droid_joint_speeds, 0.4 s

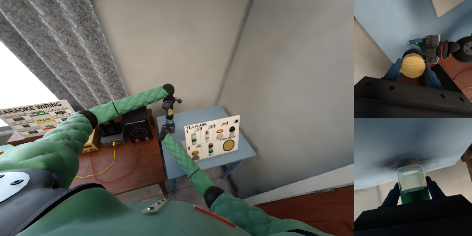R joints 17 -5 -47 75 -46 -52 66, 784 200 800, 88 1 -47, -1 100 0, 64. L joints 52 39 -65 96 60 -92 121, 782 200 970, 0 1 -100, -95 33 0, 57. Torso joints 900. Base. Camera 141 20 1656, 65 12 -75, 18 -98 0

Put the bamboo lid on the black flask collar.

[0.00, 0.00, 0.00, 0.00, 0.00, 0.00, 0.00, 0.53, -0.01, -0.01, -0.03, -0.04, -0.01, 0.05, -0.20, 0.53, 0.000, 0.000, 0.000, 0.000]
